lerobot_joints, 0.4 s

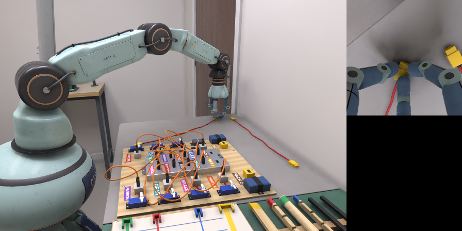R joints -27 60 46 -4 66 93, 593 309 20, 0 0 -100, 42 -91 0, 11, tips 0 -17 145, 12 7 146, -9 4 143. Torso joints 270. Base. Camera 227 -670 367, 15 94 -31, 99 -17 -4
{"j1.pos": -26.7, "j2.pos": 60.0, "j3.pos": 46.2, "j4.pos": -4.0, "j5.pos": 66.4, "j6.pos": 93.0, "grip.pos": 8, "thumb_x.pos": 0.0, "thumb_y.pos": -16.8, "thumb_z.pos": 144.7, "index_x.pos": 11.8, "index_y.pos": 6.9, "index_z.pos": 145.5, "middle_x.pos": -9.4, "middle_y.pos": 4.5, "middle_z.pos": 143.4, "t1.pos": 269.9, "forward.pos": 0.0, "left.pos": 0.0, "turn_left.pos": 0.0}

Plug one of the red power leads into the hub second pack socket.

{"j1.pos": -26.7, "j2.pos": 60.0, "j3.pos": 46.2, "j4.pos": -4.0, "j5.pos": 66.4, "j6.pos": 93.0, "grip.pos": 15, "thumb_x.pos": 0.0, "thumb_y.pos": -27.5, "thumb_z.pos": 145.8, "index_x.pos": 12.1, "index_y.pos": 7.2, "index_z.pos": 144.5, "middle_x.pos": -14.8, "middle_y.pos": 7.3, "middle_z.pos": 144.2, "t1.pos": 269.9, "forward.pos": 0.0, "left.pos": 0.1, "turn_left.pos": 0.0}
